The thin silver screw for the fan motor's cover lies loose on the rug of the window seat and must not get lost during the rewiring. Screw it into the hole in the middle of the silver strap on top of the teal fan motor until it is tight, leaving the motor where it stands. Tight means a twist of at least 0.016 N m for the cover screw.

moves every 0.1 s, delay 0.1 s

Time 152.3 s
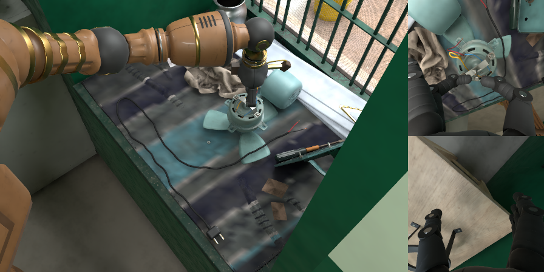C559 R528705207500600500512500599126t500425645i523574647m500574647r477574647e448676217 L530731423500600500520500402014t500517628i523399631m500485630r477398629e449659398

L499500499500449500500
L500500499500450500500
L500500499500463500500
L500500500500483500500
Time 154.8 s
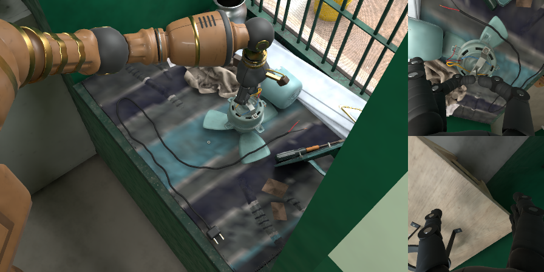C559 R528705207500600500512500599126t500425645i523574647m500574647r477574647e448676217 L530731422500600500437500422003t500512628i523406636m500492630r477408637e449659398

L500500500500550500500i500503502r500496497
L500500500500550500500
L500500500500540500500i500501500
L500500500500520500500
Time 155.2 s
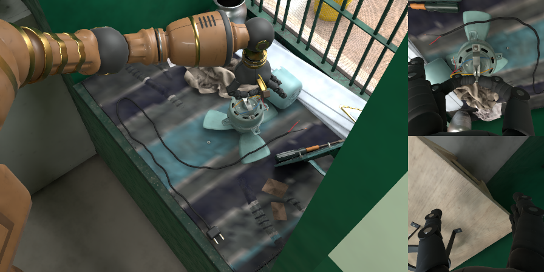C559 R528705207500600500512500599126t500425645i523574647m500574647r477574647e448676217 L530731422500600500401500487003t500512628i523408637m500492630r477406636e449659398

hold
hold
L500500500500500500500
L500500500500503500500
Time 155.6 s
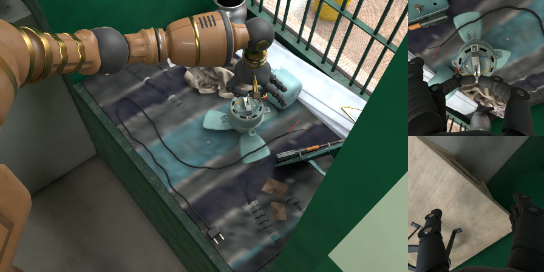C559 R528705207500600500512500599126t500425645i523574647m500574647r477574647e448676217 L530731422500600500400500505003t500512628i523407636m500492630r477403634e449659398

L500500500500520500500
L500500500500539500500
L500500500500548500500
L499500500500551500500
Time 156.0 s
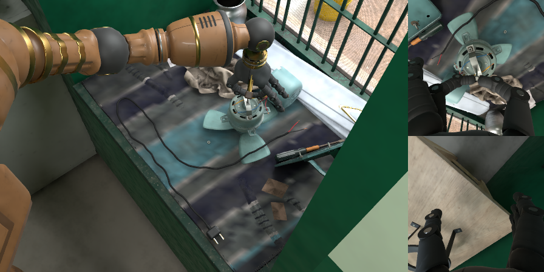C559 R528705207500600500512500599126t500425645i523574647m500574647r477574647e448676217 L531731422500600500410500543003t500512628i523407636m500492630r477403634e449659398

L499500500500551500500
L499500500500551500500
L500500500500551500500
L500500500500551500500
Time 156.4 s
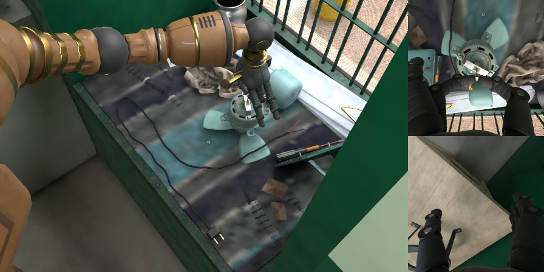C559 R528705207500600500512500599126t500425645i523574647m500574647r477574647e448676217 L530731422500600500457500590003t500512628i523407636m500492630r477403634e449659398

L499500500500551500500
L499500500500551500500
L499500500500551500500
L499500500500551500500
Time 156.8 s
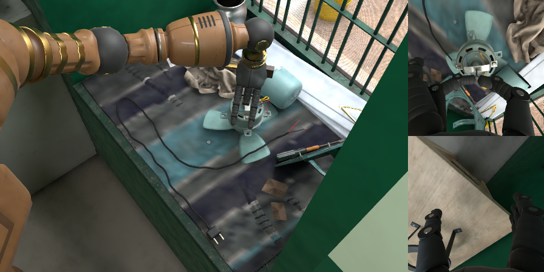C559 R528705207500600500512500599126t500425645i523574647m500574647r477574647e448676217 L530731422500600500542500591003t500512628i523407636m500492630r477403634e449659398

L500500500500551500500
L500500500500546500500
L500500500500528500500
hold
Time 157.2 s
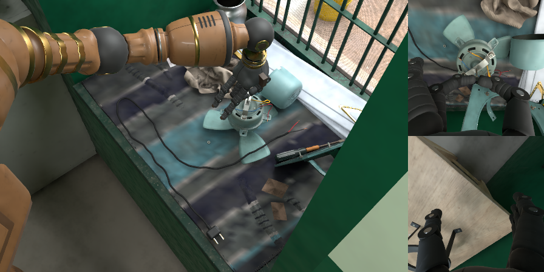C559 R528705207500600500512500599126t500425645i523574647m500574647r477574647e448676217 L530731422500600500589500546003t500512628i523407636m500492630r477403634e449659398

hold
hold
hold
L499500500500499500500t500499500m500502499
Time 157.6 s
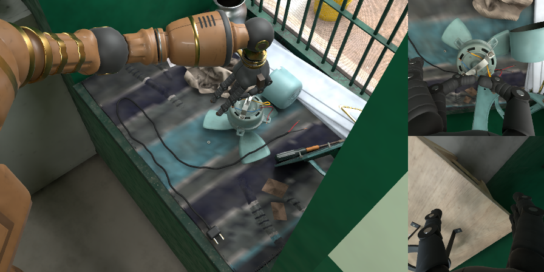C559 R528705207500600500512500599126t500425645i523574647m500574647r477574647e448676217 L530731422500600500592500539003t500512628i523407636m500492630r477403634e449659398

L499500500500497500500t500501500m500499500
L500500500500492500500t500502500m500498500
L500500500500486500500t500503500m500497500
L500500500500472500500t500504500m500496500
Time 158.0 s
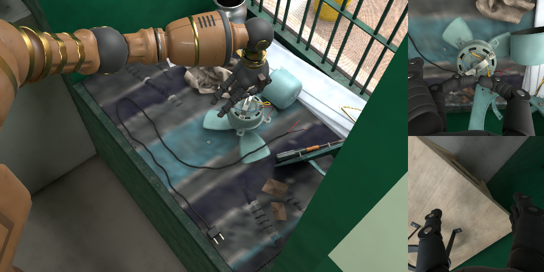C559 R528705207500600500512500599126t500425645i523574647m500574647r477574647e448676217 L530731422500600500588500547006t500513628i523407636m500491630r477403634e449659398

L500500500500457500500
L500500499500450500500t500501500i500495497m500496500r500497498
L500500499500449500500i500493495r500496496
L500499500500450500500i500493495r500495496
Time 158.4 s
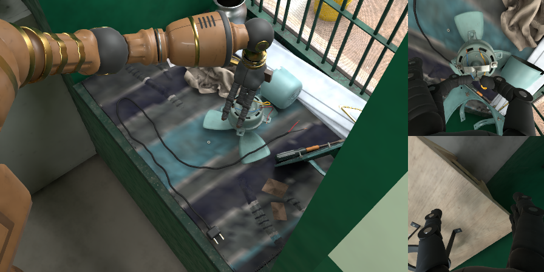C559 R528705207500600500512500599126t500425645i523574647m500574647r477574647e448676217 L530731422500600500533500594013t500516628i523403634m500486630r477402634e449659398

L501499500500450500500t500500501i500496496
L501499500500449500500i500497497
L500500500500449500500r500496496
L500500501500449500500r500497497
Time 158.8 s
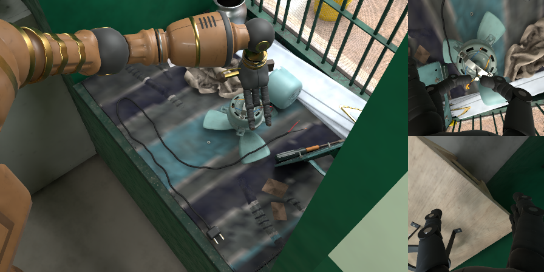C559 R528705207500600500512500599126t500425645i523574647m500574647r477574647e448676217 L530731422500600500467500594014t500516629i523399630m500485630r477400631e449659397

L500499500500449500500
L500499500500450500500
L500500501500450500500
L500500501500449500500
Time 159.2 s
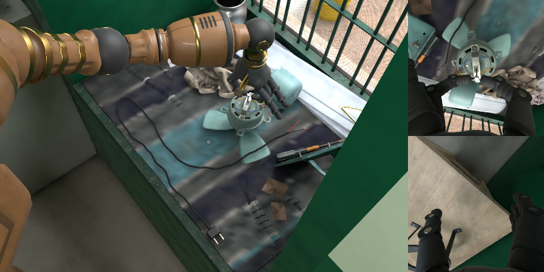C559 R528705207500600500512500599126t500425645i523574647m500574647r477574647e448676217 L530731422500600500410500544014t500516629i523398629m500485630r477400632e449659397

L500499500500449500500
L499499500500449500500
L499499501501450500500
L499500501501450500500
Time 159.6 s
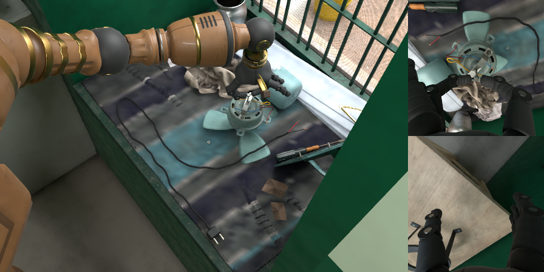C559 R528705207500600500512500599126t500425645i523574647m500574647r477574647e448676217 L530731422500600500408500460014t500516629i523398629m500485630r477400632e450659397

L500500500500449499500
L500500500500449499500
L499499500500449500500
L499499500500449500500
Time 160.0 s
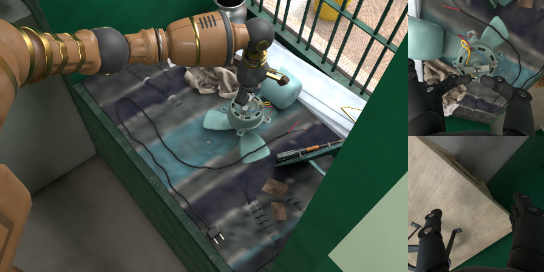C559 R528705207500600500512500599126t500425645i523574647m500574647r477574647e448676217 L530731423500600500454500411014t500516629i523398629m500485630r477400632e449659398

L499500500500450500500
L499500500500450500500
L500500499500449500500
L500499499500449500500
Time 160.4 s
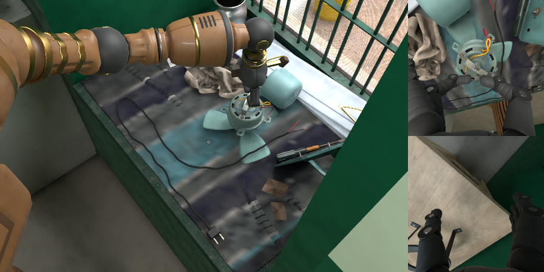C559 R528705207500600500512500599126t500425645i523574647m500574647r477574647e448676217 L530731422500600500538500408014t500516629i523398629m500485630r477400632e449659398

L499499500500450500500
L499499500500463500500
L500500500500483500500
hold
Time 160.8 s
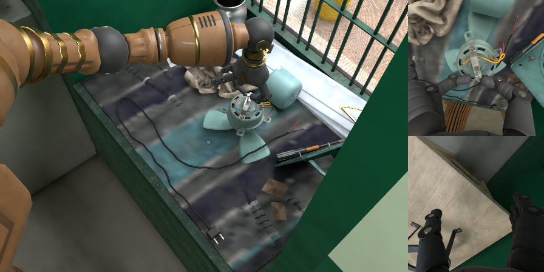C559 R528705207500600500512500599126t500425645i523574647m500574647r477574647e448676217 L530731422500600500579500439014t500516629i523398629m500485630r477400632e449659398

hold
Lt500499500
Lt500495500m500505500
L499499500500499500500
L499499500500500500500t500495500
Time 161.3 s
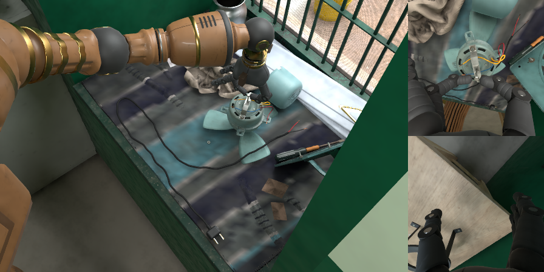C559 R528705207500600500512500599126t500425645i523574647m500574647r477574647e448676217 L530731422500600500580500440010t500514629i523398629m500487630r477400632e449659398

L500500500t500496500m500505500
L500500500500503500500t500501500m500505500
L500500500500508500500t500500498m500503498r500498498
L500500500500524500500t500496496i500504503m500507495r500501500
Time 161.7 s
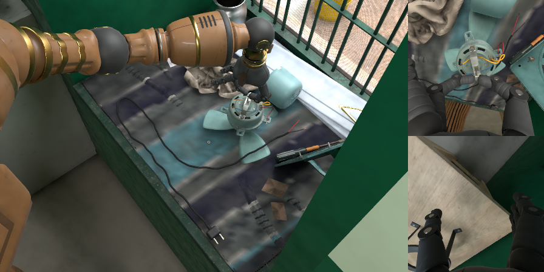C559 R528705207500600500512500599126t500425645i523574647m500574647r477574647e448676217 L530731422500600500577500436005t500513629i523398629m500491631r477400632e449659398

L500500500500541500500t500492495i500506505m500510493r500504503
L500500500500549500500t500494497i500506505m500507496r500505504
L500500500500550500500t500497499i500506505m500505498
L500500500500549500500i500506504m500504498r500498499
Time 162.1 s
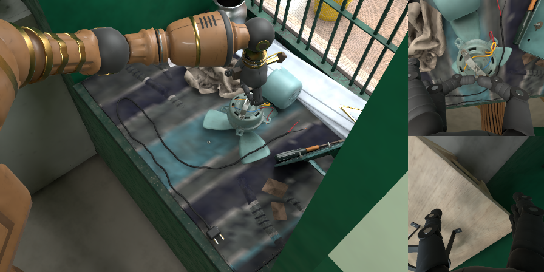C559 R528705207500600500512500599126t500425645i523574647m500574647r477574647e448676217 L530731422500600500518500402003t500511628i523404634m500491630r477408638e449659398

L500500500500549500500i500505504r500496497
L500500500500550500500i500503502
L500500500500550500500
L500500500500550500500i500499500
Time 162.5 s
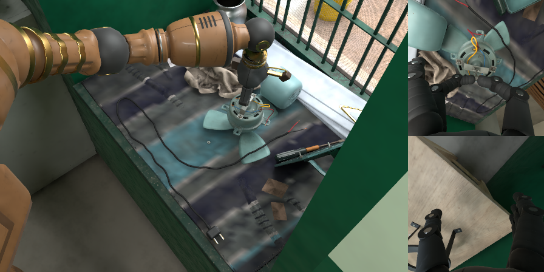C559 R528705207500600500512500599126t500425645i523574647m500574647r477574647e448676217 L530731422500600501446500416003t500511628i523409638m500491630r477404635e449659398

L500500500500550500500
L500500500500550500500
L500500500500549500500t500498499i500497498r500499499
L500500499500548501500
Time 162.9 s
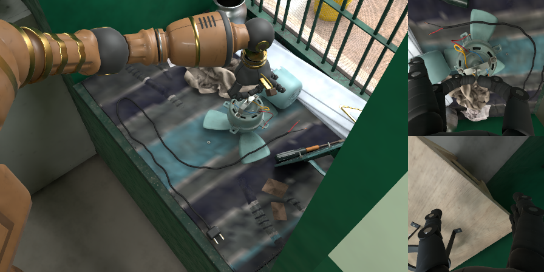C559 R528705207500600500512500599126t500425645i523574647m500574647r477574647e448676217 L530731422500600501405501467003t500511628i523407637m500491630r477404635e449659398

L500500499500533501500
L500500500500513500500i500498498r500501500
hold
L500500500r500503502
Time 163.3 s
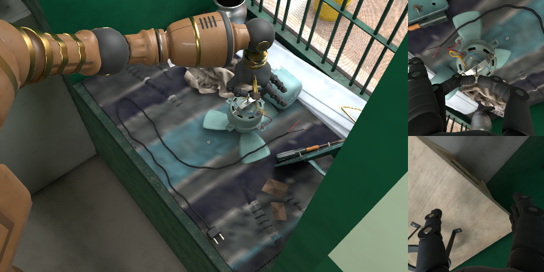C559 R528705207500600500512500599126t500425645i523574647m500574647r477574647e448676217 L530731422500600501400500506003t500512628i523406636m500491630r477405635e449659397

hold
L500500500500501500500
L500500500500517500500
L500500500499538500500
L500500500500548500500
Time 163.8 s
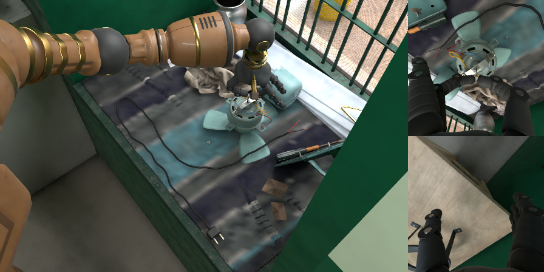C559 R528705207500600500512500599126t500425645i523574647m500574647r477574647e448676217 L531731422500600500403500524003t500512628i523408638m500491630r477407637e449659397

L500500500500550500500
L499500499500551500500
L499500499500551500500
L499500500500551501500
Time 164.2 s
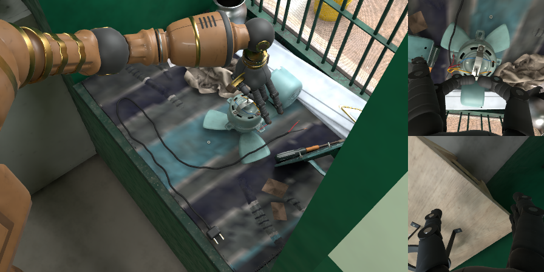C559 R528705207500600500512500599126t500425645i523574647m500574647r477574647e448676217 L530731422500600500439500579003t500512628i523408638m500491630r477407637e449659398

L499500500500551501500
L500500500500551500500
L499500500500551500500
L499500500500551500500
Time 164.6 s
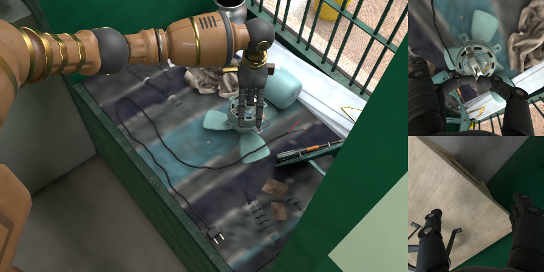C559 R528705207500600500512500599126t500425645i523574647m500574647r477574647e448676217 L530731422500600500513500599003t500512628i523408638m500491630r477407637e449659397

L499500500500551500500
L500500500500550500500
L500500500500547500500
L499500500500529500500
